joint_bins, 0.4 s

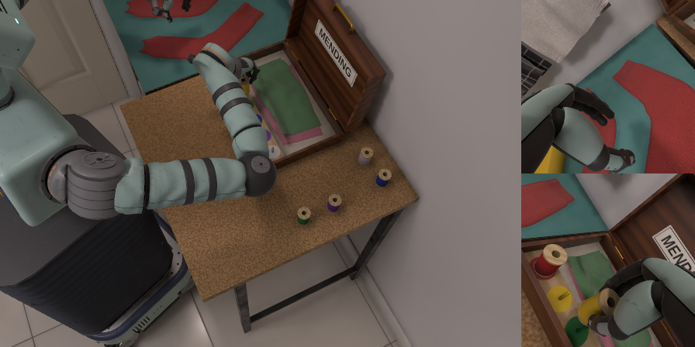R joints 65 47 -58 108 68 -98 101, 540 -122 100, -1 -1 -100, 100 -1 -1, 25, tips 12 22 104, 18 59 105, 3 59 105. L joints 62 50 -50 104 69 -95 89, 570 164 122, 1 0 -100, -100 0 -1, 44, tips 13 -11 104, 17 -68 105, 3 -68 105. Torso joints 236. Base. Camera 8 -716 1189, 31 31 -90, 70 -71 0

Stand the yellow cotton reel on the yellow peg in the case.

136 110 125 111 125 130 121 32 128 128 128 128 128 128 128 128 128 128 128 128 128 128 128 128 141 128 128 128 128 128 128 128 128 128 128 128 128 128
